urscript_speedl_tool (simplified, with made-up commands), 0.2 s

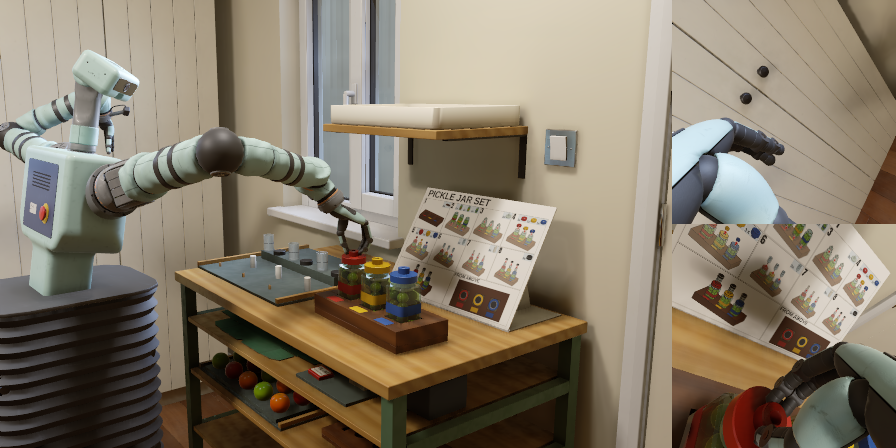R 39 363 1542, 0 100 0, 100 0 6, 16, tips 13 25 104, 20 53 105, 5 54 105. L -724 179 2165, 0 100 0, 26 -1 -97, 81, tips 13 10 103, 18 -89 104, 3 -90 105. Base. Camera 525, 0 19 98, 100 1 0

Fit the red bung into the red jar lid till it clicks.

right: speedl(in_tool([0.001, 0.001, 0.016, 0.00, 0.00, 0.00]), a=5)
right: rq_move(251)
right: set_thumb([0.001, 0.005, -0.003])
right: set_index([-0.002, -0.005, 0.001])
right: set_middle([0.000, 0.000, 0.000])
left: speedl(in_tool([-0.002, -0.001, 0.000, 0.00, 0.00, 0.00]), a=5)
left: rq_move(0)
left: set_thumb([0.000, 0.000, 0.000])
left: set_index([0.000, 0.000, 0.000])
left: set_middle([0.000, 0.000, 0.000])
set_base([0.000, 0.000, 0.00])
